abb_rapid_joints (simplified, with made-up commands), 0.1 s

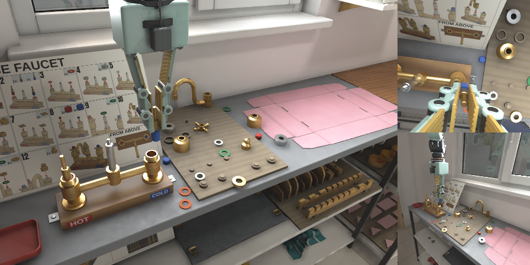R joints -36 43 110 -2 27 38, 622 424 967, 1 -2 -100, 0 -100 2, 13. Torso joints 231. Camera 109 617 1303, 71 -42 -56, -48 -87 5
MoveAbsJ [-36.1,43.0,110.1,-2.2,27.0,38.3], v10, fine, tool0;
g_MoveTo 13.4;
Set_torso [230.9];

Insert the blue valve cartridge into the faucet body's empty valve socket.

MoveAbsJ [-36.7,43.7,109.8,-0.1,26.4,37.0], v150, fine, tool0;
g_MoveTo 8.9;
